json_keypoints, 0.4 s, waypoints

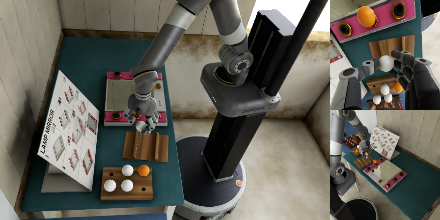R 495 85 965, 0 0 -100, -84 54 0, 39, tips 0 -29 175, 30 24 177, 0 33 179, -30 24 177. Base. Camera 745 837 1923, -29 -62 -73, -94 31 11
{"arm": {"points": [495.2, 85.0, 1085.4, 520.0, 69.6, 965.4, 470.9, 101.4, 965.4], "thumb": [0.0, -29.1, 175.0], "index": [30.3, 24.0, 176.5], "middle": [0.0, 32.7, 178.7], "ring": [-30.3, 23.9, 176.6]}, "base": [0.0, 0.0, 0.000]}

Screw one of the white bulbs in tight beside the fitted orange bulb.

{"arm": {"points": [427.7, 19.0, 1091.0, 448.0, 11.9, 971.0, 406.7, 26.4, 971.1], "thumb": [0.0, -21.4, 172.1], "index": [30.3, 24.4, 176.4], "middle": [0.0, 20.2, 176.0], "ring": [-30.3, 24.3, 176.5]}}
